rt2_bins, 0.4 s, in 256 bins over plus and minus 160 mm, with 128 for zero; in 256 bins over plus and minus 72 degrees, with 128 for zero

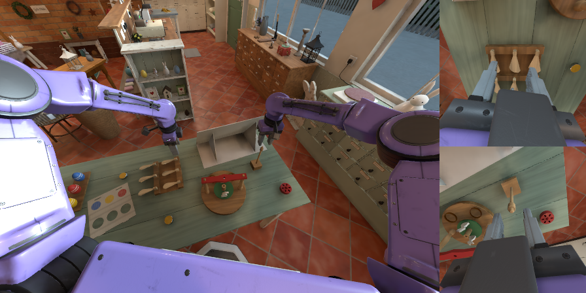R 599 -140 1002, 0 0 -100, 23 -97 0, 36. L 517 269 992, -1 0 -100, -97 -24 1, 50. Base. Camera 125 12 1530, 62 8 -78, 13 -99 0

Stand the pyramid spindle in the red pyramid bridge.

0 128 129 127 128 128 128 158 129 129 127 128 128 128 118 128 128 128
